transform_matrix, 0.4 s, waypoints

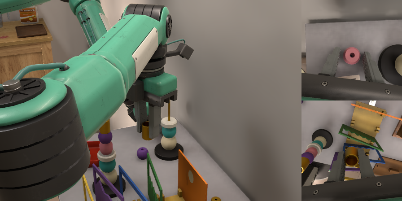R 529 -254 198, -1 0 -100, 49 -87 0, 23. L 655 28 17, 57 -10 -82, -18 -98 -1, 42. Camera 344 -905 590, 25 86 -44, 96 -29 -2
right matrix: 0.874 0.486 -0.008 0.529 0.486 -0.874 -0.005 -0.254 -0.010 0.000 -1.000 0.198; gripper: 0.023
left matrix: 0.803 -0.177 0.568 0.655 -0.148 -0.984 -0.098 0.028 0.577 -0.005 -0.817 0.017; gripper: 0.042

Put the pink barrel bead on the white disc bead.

right matrix: 0.869 0.495 -0.006 0.529 0.495 -0.869 -0.002 -0.253 -0.007 -0.001 -1.000 0.198; gripper: 0.000
left matrix: 0.804 -0.177 0.567 0.655 -0.144 -0.984 -0.102 0.028 0.576 0.000 -0.817 0.019; gripper: 0.022
